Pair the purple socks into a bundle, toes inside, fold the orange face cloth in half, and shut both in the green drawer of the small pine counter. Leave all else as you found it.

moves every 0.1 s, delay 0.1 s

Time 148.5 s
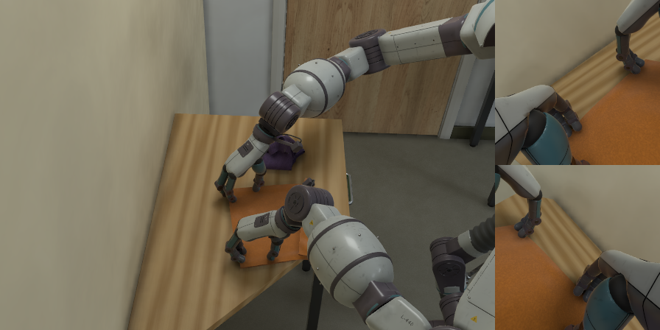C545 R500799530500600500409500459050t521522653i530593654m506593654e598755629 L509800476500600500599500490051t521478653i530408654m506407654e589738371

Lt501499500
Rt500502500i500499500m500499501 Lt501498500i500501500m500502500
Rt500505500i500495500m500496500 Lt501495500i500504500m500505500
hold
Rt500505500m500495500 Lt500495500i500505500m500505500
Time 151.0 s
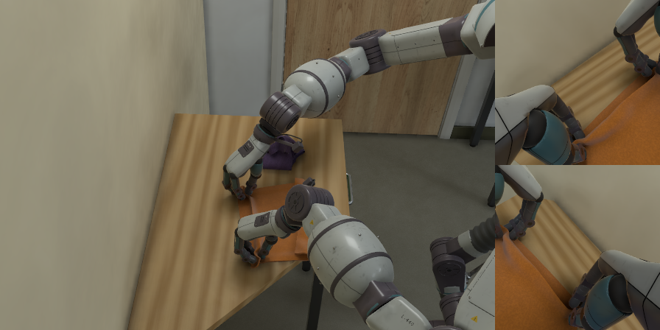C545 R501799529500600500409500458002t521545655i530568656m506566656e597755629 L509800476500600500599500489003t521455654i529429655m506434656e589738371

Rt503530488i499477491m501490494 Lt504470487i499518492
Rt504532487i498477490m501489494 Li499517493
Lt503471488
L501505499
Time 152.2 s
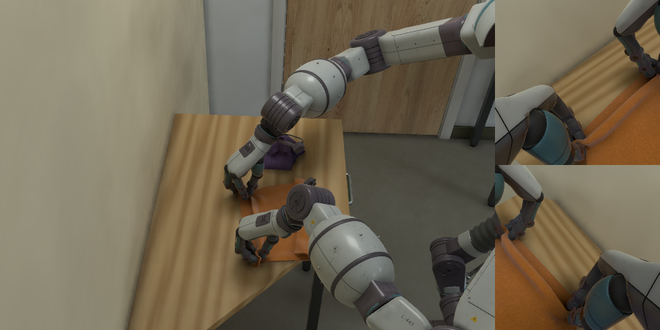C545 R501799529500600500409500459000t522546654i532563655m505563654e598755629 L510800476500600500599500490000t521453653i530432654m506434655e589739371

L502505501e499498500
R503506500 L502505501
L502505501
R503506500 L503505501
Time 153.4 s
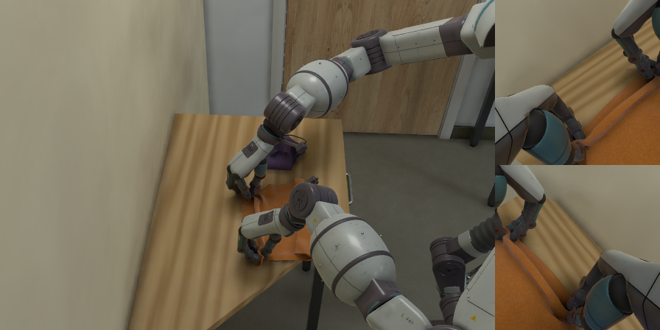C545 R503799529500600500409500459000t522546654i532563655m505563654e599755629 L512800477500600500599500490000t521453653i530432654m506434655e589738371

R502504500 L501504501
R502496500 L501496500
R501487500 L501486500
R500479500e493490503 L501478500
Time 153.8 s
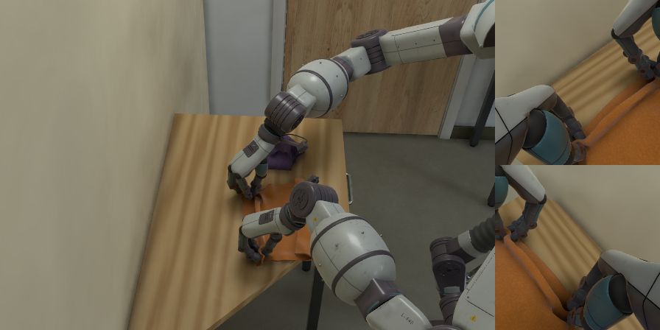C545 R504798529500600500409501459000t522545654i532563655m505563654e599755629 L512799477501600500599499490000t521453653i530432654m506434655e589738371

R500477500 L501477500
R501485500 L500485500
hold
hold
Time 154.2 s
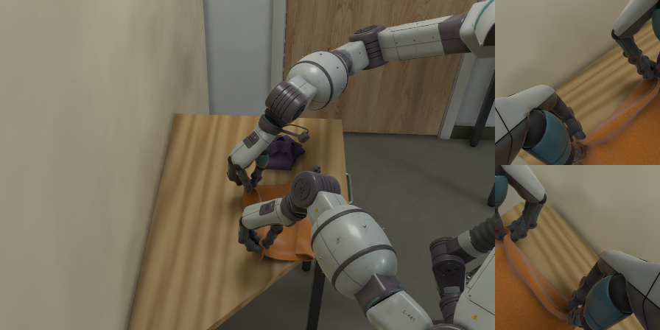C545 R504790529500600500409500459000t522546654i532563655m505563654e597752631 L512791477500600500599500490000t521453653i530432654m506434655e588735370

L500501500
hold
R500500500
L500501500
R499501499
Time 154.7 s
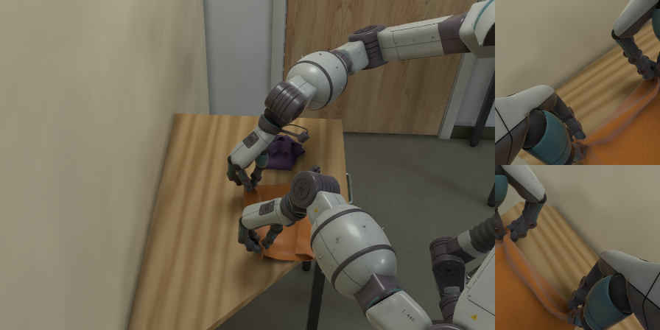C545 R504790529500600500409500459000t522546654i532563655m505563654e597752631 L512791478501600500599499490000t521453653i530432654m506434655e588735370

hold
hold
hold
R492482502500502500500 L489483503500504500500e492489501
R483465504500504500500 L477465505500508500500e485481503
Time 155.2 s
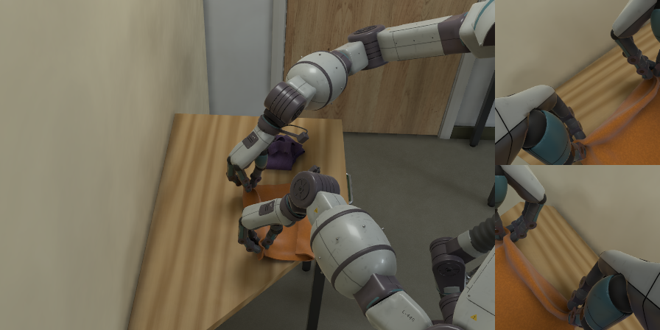C545 R504791529500600500409501459000t522546654i532563655m505563654e596752630 L512792478501600500599499490000t521453653i530432654m506434655e588735370

R478455505500505500500 L470454506500509500500e482477505
R479459504500505500500 L472458506500509500500e483480506
R478456504500505500500 L471457507501510501500e483479507
R478458505501504500500 L470458506501509500500
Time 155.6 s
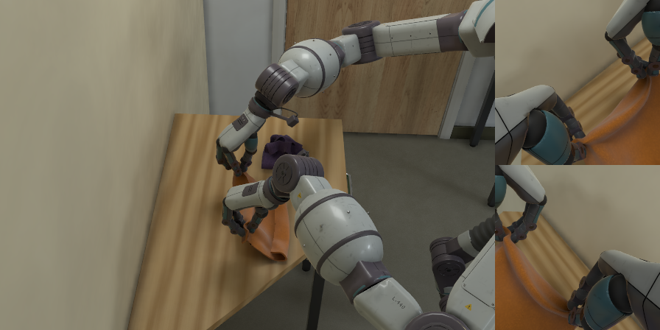C545 R496774530500600500406500465000t522546654i532563655m505563654e589745629 L502776480500600499598499478000t522453653i530432654m506434655e581727372

R477462505501503500500 L470461506501507500500
R478468504500502500500 L470467507500504500500
R477471506 L469471507500502500500
R476472506500501501500 L468471508500502501500
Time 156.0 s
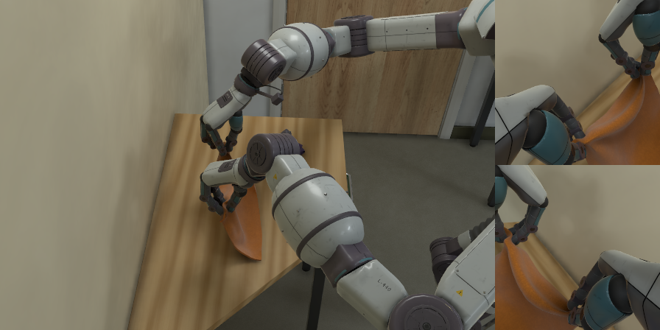C545 R487758532501600500405501469000t522546654i532563655m505563654e582738625 L489760483500600500595500468000t522453653i530432654m506435655e574720377

R475472505 L467472507500502501500e482485517
R476472505 L468472507
R476472505500501500500 L468472507500502500500
R477475505e486481492 L470475507
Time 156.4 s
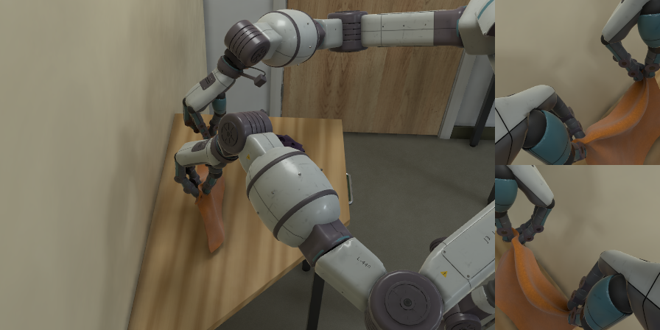C545 R476747535500600500405500470000t522546654i532563655m505563654e575731621 L476748486500600500594500465000t522453653i530431654m506435655e566714384

R485484503500501501500 L480483504500501501500
R495494502
R501500500 L500499500
hold
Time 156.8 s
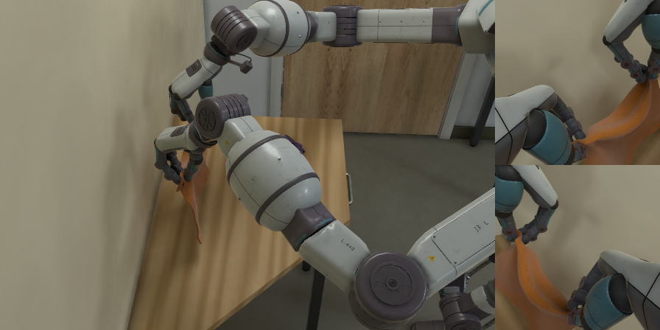C545 R470740536500600500404500471000t522546654i532563655m505563654e572726619 L467741488501600500593499464000t522453653i530431654m506435655e561711390

hold
hold
R499501500
R499501500 L499501500
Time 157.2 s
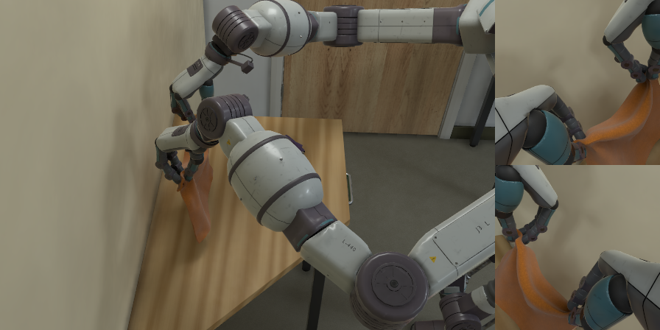C545 R470739536499600500404500471000t522546654i532563655m505563654e572726619 L467741488500600500593500464000t522453653i530431654m506435655e561711390

R500501500
hold
hold
hold
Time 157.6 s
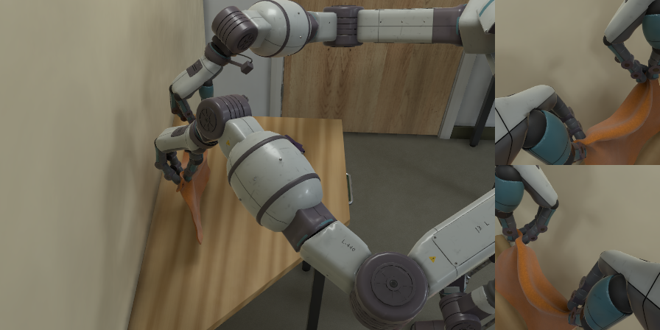C545 R470740536499600500404500471000t522546654i532563655m505563654e572727619 L467741488500600500593500464000t522453653i530431654m506435655e561711390

hold
hold
hold
hold
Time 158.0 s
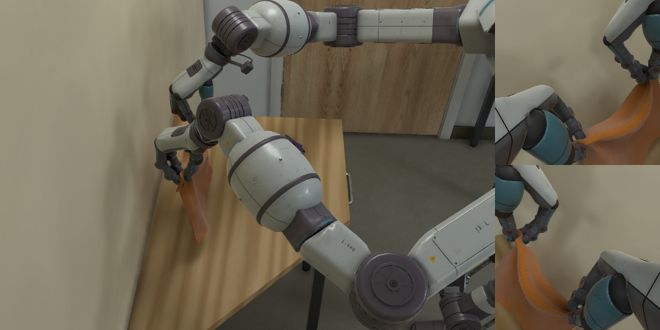C545 R470740536499600500404499471000t522546654i532563655m505563654e572727619 L467741488500600500593500464000t522453653i530431654m506435655e561711390

hold
hold
hold
hold
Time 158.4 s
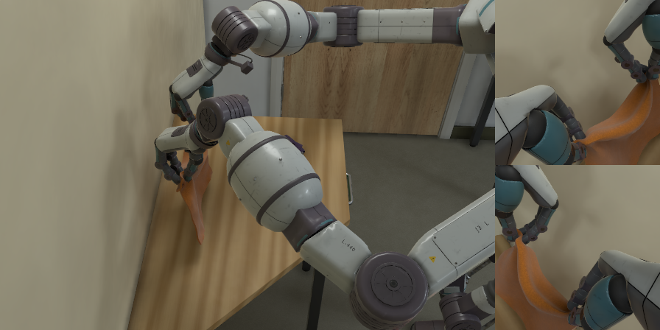C545 R470740536499600500404500471000t522546654i532563655m505563654e572727619 L467741488500600500593500464000t522453653i530431654m506435655e561711390

hold
hold
hold
hold
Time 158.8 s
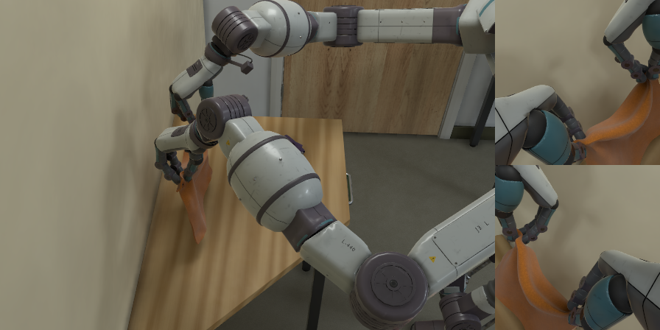C545 R470740536499600500404500471000t522546654i532563655m505563654e572727619 L467741488500600500593500464000t522453653i530431654m506435655e561711390

hold
hold
hold
hold
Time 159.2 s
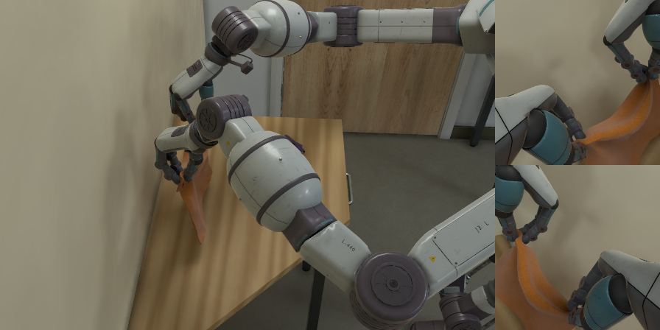C545 R470740536499600500404500471000t522546654i532563655m505563654e572727619 L467741488500600500593500464000t522453653i530431654m506435655e561711390

hold
hold
hold
hold
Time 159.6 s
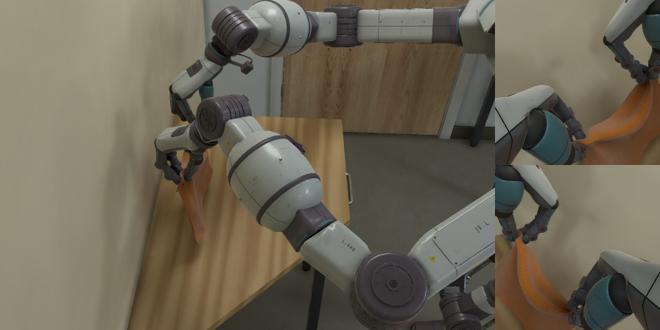C545 R470740536499600500404500471000t522546654i532563655m505563654e572727619 L467741488500600500593500464000t522453653i530431654m506435655e561711390

hold
hold
hold
hold
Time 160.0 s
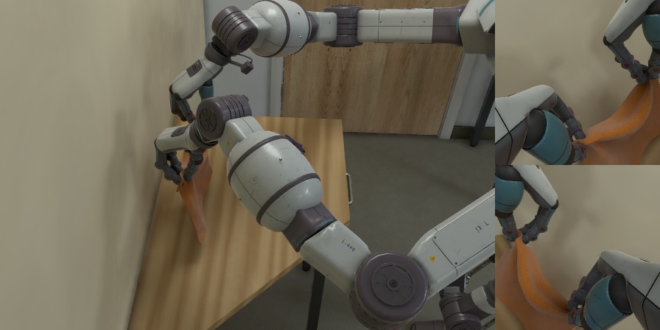C545 R470740536499600500404500471000t522546654i532563655m505563654e572727619 L467741488500600500593500464000t522453653i530431654m506435655e561711390

R506520500500500499500 L507520499
R515539500 L516539497
R528545500 L529545496e518520482
R537534499i497479491 L538534497e520514478
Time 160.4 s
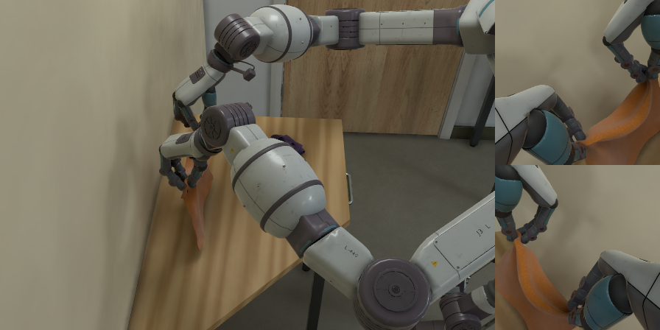C545 R473748536500600500404500471000t522546654i532563655m505563654e575731620 L470749487500600500593500464000t522453653i530431654m506435655e563716388

R545528498 L545529498e521513478
R548528498 L548529498e522514479
R547527498 L546527498e522512480
R546528498i499479491 L546528497e522512481
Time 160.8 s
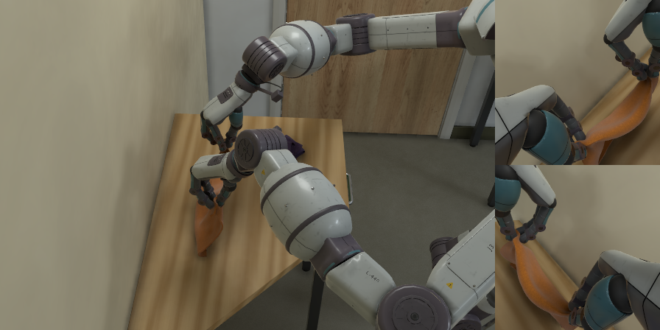C545 R490761536499600500404500471000t520546654i529563655m505563654e585739629 L487762486499600500593501464000t522453653i530431654m506435655e572722379

R546529498 L546529497e522512482
R546527498 L546527498e521511483
R547527497 L546527498e521511484
R544526498 L544526498e520511486
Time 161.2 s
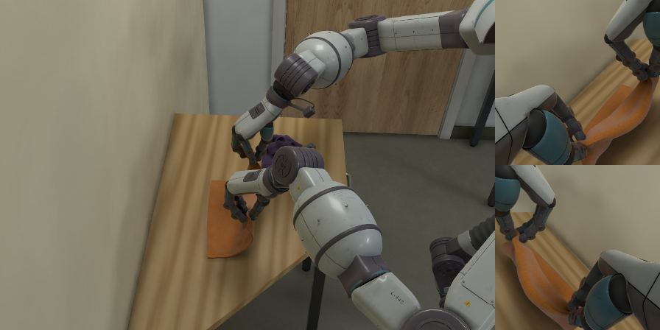C545 R509772534499600500404499471000t521545654i530562655m505563654e597746636 L506773485499600500593501464000t522453653i530431654m506435655e582726371

R528516499 L528516499
L510506499500500499500
hold
R498501500
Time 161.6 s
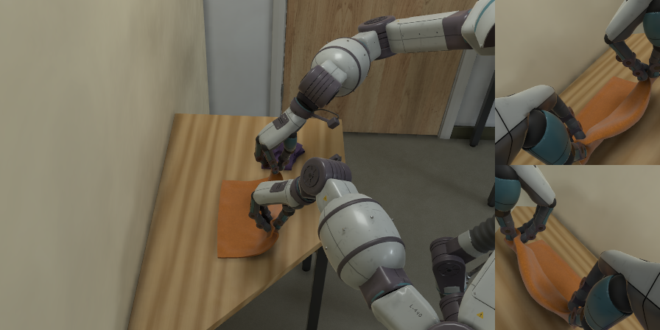C545 R522779534500600500404500471000t521545654i530562655m505563654e604749639 L519780484499600500593501464000t522453653i530431654m506435655e587730367

hold
hold
R501498500 L501499500
L500499500
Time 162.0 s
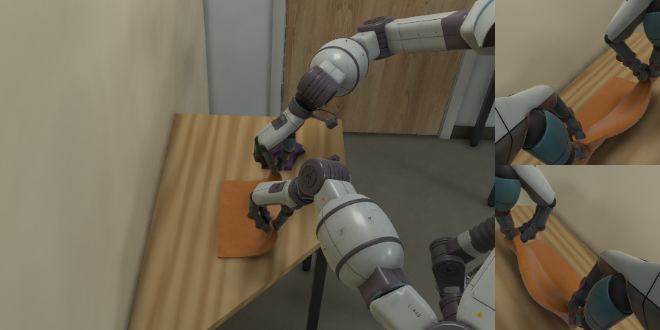C545 R521780534500600500404500471000t521545654i530562655m505563654e604749639 L519780484500600500593500464000t522453653i530431654m506435655e587729367

R500499499 L500499500
hold
hold
hold
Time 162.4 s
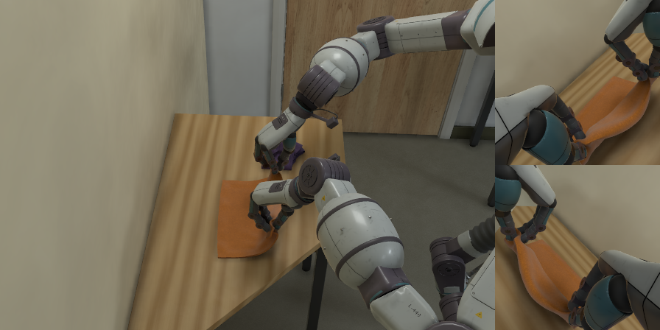C545 R522779534500600500404500471000t521545654i530562655m505563654e604749639 L519780484500600500593500464000t522453653i530431654m506435655e587729367

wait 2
R489506502500499500500 L492507499500499500500
R478511503500497500500 L485513498500498500500
R473515503500497500500 L480518498500497500500
R475516502499497500500e495500496 L480516499500497500500
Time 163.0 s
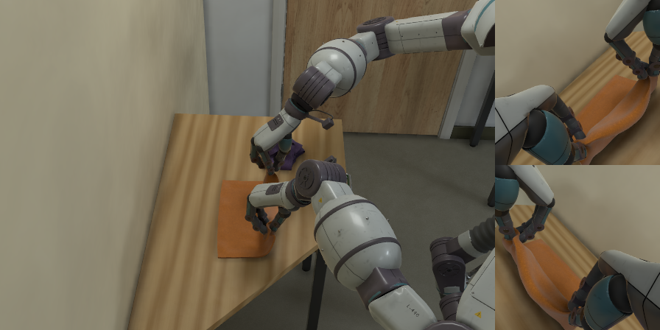C545 R518781534500600500405501469000t521545654i530562655m505563654e603750638 L516783484500600500594500465000t522453653i530431654m506435655e587731368

R480516502 L484514499
R484513502 L487512500
R488513501 L488512500
R488514500 L487512500
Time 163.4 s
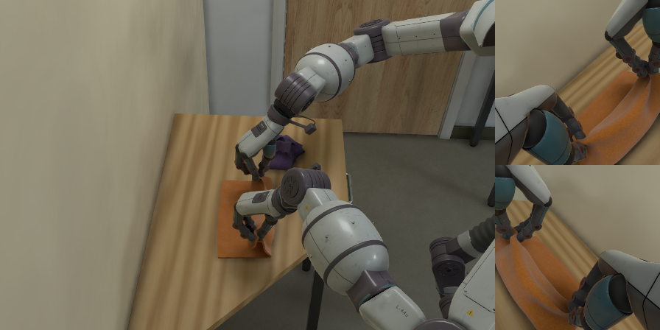C545 R508787535501600500406501467000t521545654i530562655m505563654e601750636 L509789484501600500595499468000t522453653i530431654m506435655e585733371

R487515500 L487512500
R488514500 L488512500e497502504
R492509500 L493507500
L497502500
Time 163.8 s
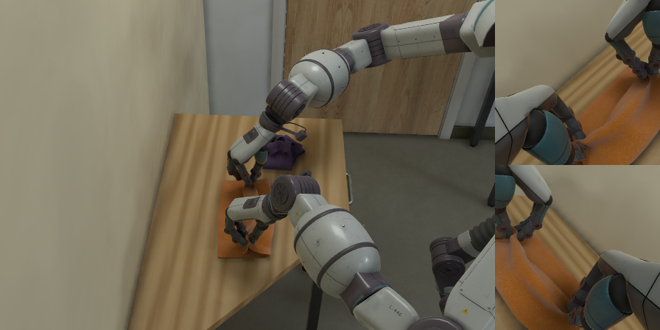C545 R503793535501600500406501467000t521545654i530562655m505563654e600752633 L504794484501600500595500468000t522453653i530431654m506435655e584735374

hold
hold
hold
R499500500i498480491 L499501500t503472489
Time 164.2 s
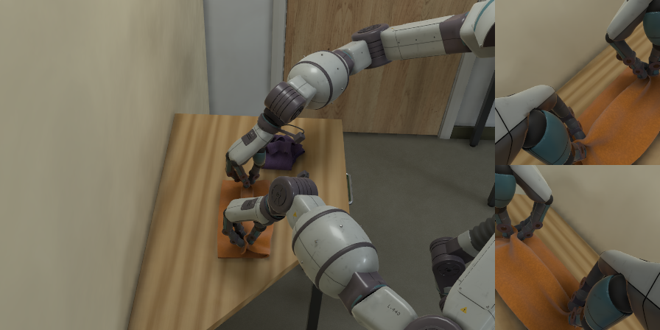C545 R503794535500600500406500467000t521545654i530562655m505563654e600753633 L503794484500600500595500468000t522453653i530431654m506435655e583735374

R498500499t502520492i499495498m501501498 L497500500t502483493i499507496m500501497
R497500499t501496498i500515502m500517501 L497500501t500506499i500489500m499484500
R497500499t500479500i499526500m500523501 L497500501t500522500i500483501m500478500
R497500499t500473500i499525499m500519500 L497500501t500527501i500478501m500482500
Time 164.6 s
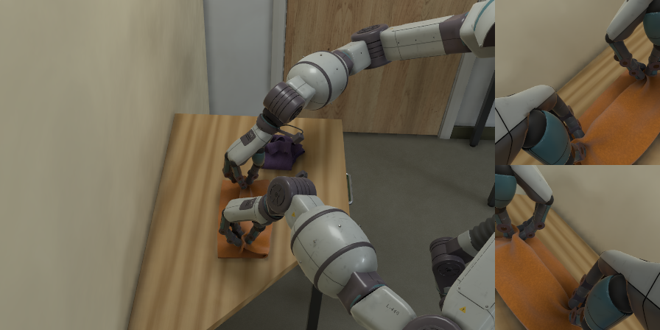C545 R502794535500600500406500467000t521548653i530567656m506569654e599753632 L502795484500600500595500468003t522453652i530429653m506430654e583735374

R497500498m500516500 L497500501t499520501i500483501m500485500
R497500499t500492500i500508499 L497500501t499507500i500492500
R497500499 L497500501t500501500m500495500
R497500499m500501500 L497499501
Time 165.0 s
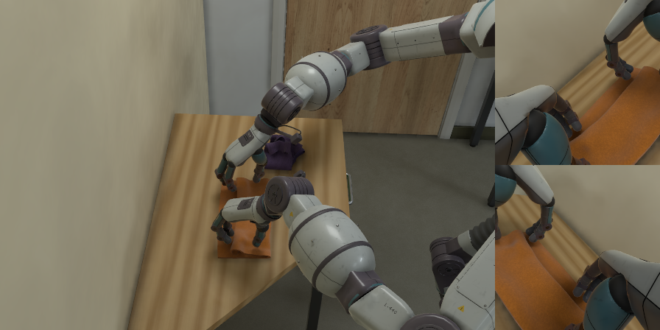C545 R501794534500600500406500467049t521522653i529592655m506592654e598753632 L501795484500600500595500468050t521478653i530407655m506408655e583735375

R497500499t500501500 L497500501
R497500500 L497500501
R497500499 L497500501
R497500499 L497500501
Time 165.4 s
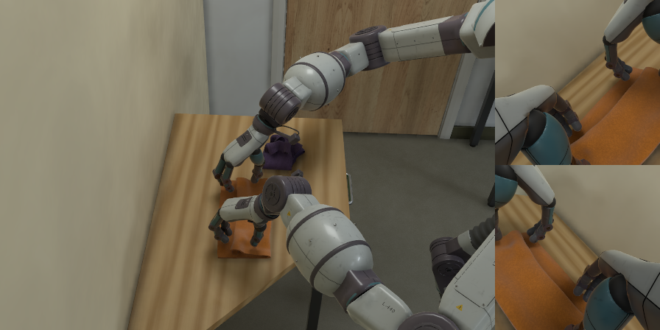C545 R499794534501600500406500467050t521523653i530593655m506593654e598753631 L499795485500600500595500468050t521478653i530407655m506407654e582735376

R497500499 L497500501
R497500499 L497500501
R497500499 L497500501
R497500499 L497500501
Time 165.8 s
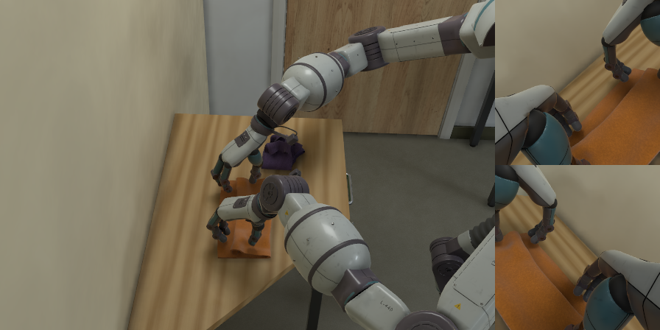C545 R498794534500600500406500467050t521523653i530593655m506593654e597753630 L498795485500600500595500468050t521478653i530407655m506407654e581736377

R497498499 L497499501
R497493499 L498494501
R498485499 L498485500
R499469499e491486502 L499469500e495485497
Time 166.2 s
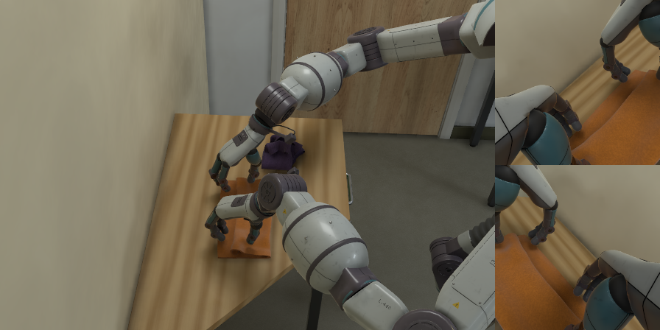C545 R497792533500600500406500467050t521523653i530593655m506593654e596753629 L497793486500600500595500468050t521478653i530407655m506407654e580735377

R500458500e488481504 L500460500e493481496
R500467500 L500470500
L501490500
hold
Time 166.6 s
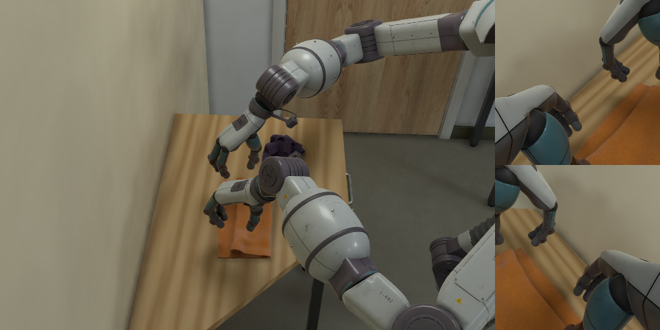C545 R497779533500600500406500467050t521523653i530593655m506593654e592747631 L497781486500600500595500468050t521478653i530407655m506407654e578730376

hold
hold
hold
R500500500
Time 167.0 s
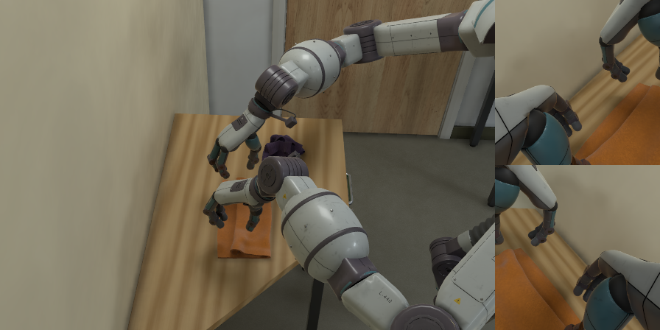C545 R496780533500600500406500467050t521523653i530593655m506593654e592747630 L497781486500600500595500468050t521478653i530407655m506407654e578730376

hold
hold
B497499500
B490497500
B478494500
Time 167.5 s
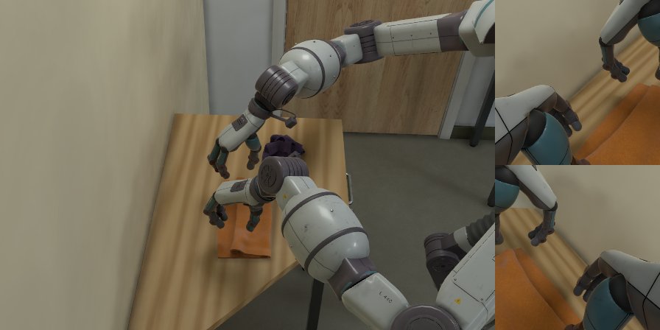C545 R497780533501600500406500467050t521523653i530593655m506593654e592747630 L497781486500600500595500468050t521478653i530407655m506407654e579730376

R502498501 B466490501
L504496501 B455487501
B447484501
B440482501
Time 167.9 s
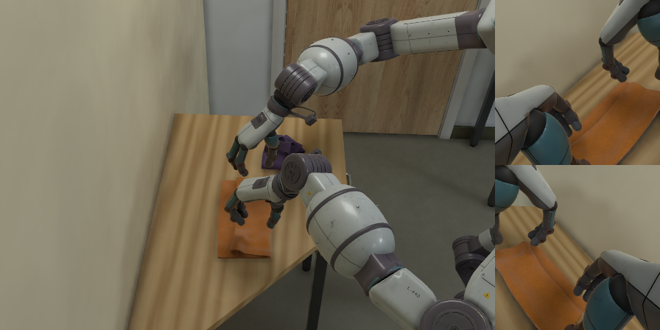C545 R512780536501600500406501467050t521523653i530593655m506593654e605747633 L513781489500600500595500468050t521478653i530407655m506407654e592730379

B437481501
B435481501
B436482501
B439482502
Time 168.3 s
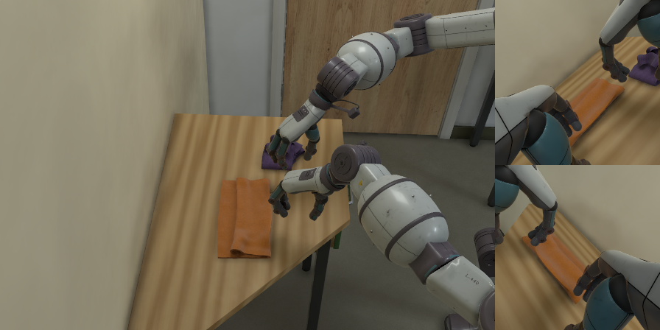C545 R539780542500600500406500466050t521523653i530593655m506593654e631747639 L540781495500600500595500468050t521478653i530407655m506407654e618730385

B445484501
B452486501
B461489501
B472491501
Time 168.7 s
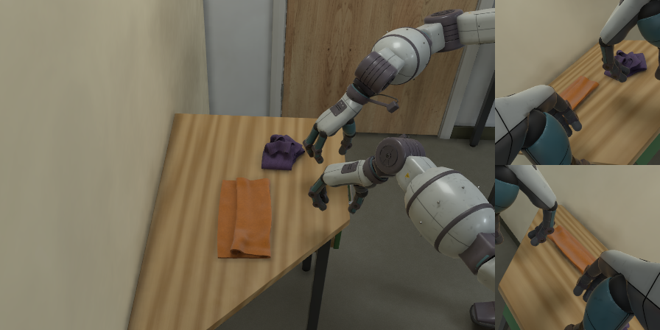C545 R562779547500600500406500466050t521523653i530593655m506593654e654747644 L563780499500600500595500468050t521478653i530407655m506407654e643730390

B484495500
hold
hold
hold
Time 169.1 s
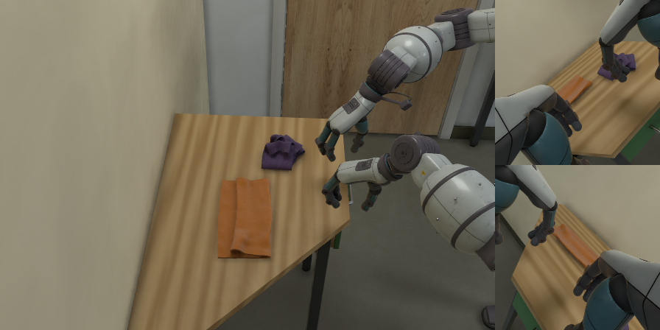C545 R568779548500600500406500466050t521523653i530593655m506593654e663747646 L569780501500600500595500468050t521478653i530407655m506407654e651730392

hold
hold
hold
hold
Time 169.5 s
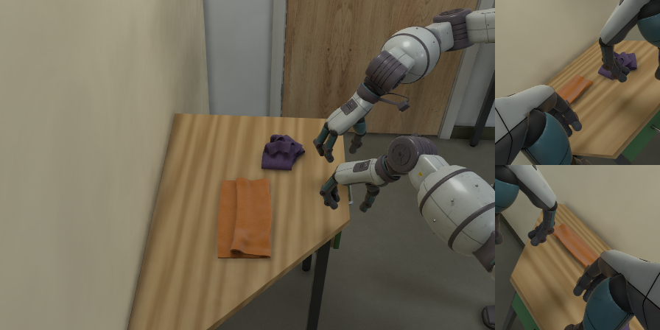C545 R567779548500600500406500466050t521523653i530593655m506593654e662747646 L568781501500600500595500468050t521478653i530407655m506407654e651730392

hold
hold
hold
R518501505499504507500t500501500i500499500m500499500
